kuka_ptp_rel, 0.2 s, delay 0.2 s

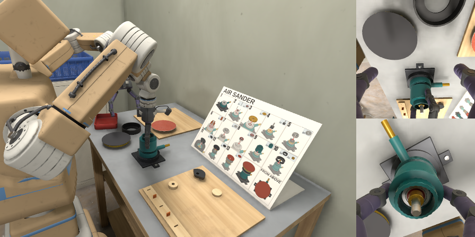R joints 135 -10 -127 88 -46 42 -48, 390 -36 81, -1 0 -100, -50 -86 0, 60, tips 0 -38 146, 0 38 146. L joints 125 36 -100 109 -68 31 -9, 381 156 137, 0 -34 -94, 100 -1 0, 106, tips 0 61 146, 0 -61 147. Torso joints 368. Base. Camera 39 -721 524, 53 74 -41, 83 -56 5

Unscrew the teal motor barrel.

R: PTP_REL {A1 -0.09, A2 0.26, A3 0.57, A4 0.33, A5 -0.69, A6 -0.62, A7 -25.92}
R: GRIP(44.8)
L: GRIP(105.8)
